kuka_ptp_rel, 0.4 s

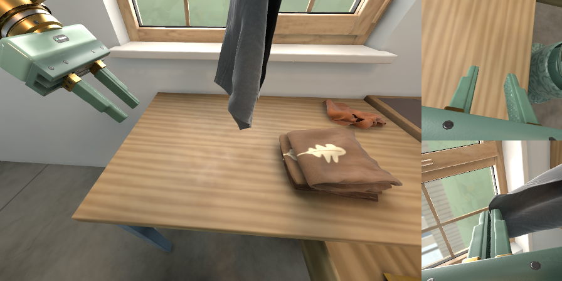R joints 158 15 -72 88 114 -125 19, 567 -39 1257, 91 2 -40, -40 -6 -91, 2. L joints 126 63 -70 115 -83 103 -61, 470 184 989, -1 -57 -82, -100 2 0, 34. Torso joints 102. Base. Head 6 46. Camera 268 8 1129, 69 7 -72, 10 -100 0

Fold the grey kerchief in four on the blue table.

R: PTP_REL {A1 1.19, A2 0.20, A3 0.00, A4 1.50, A5 2.48, A6 -1.80, A7 3.76}
R: GRIP(0.0)
L: PTP_REL {A1 -0.19, A2 0.04, A3 -0.08, A4 0.06, A5 -0.03, A6 -0.16, A7 -0.03}
SET_torso({t1 1.1})
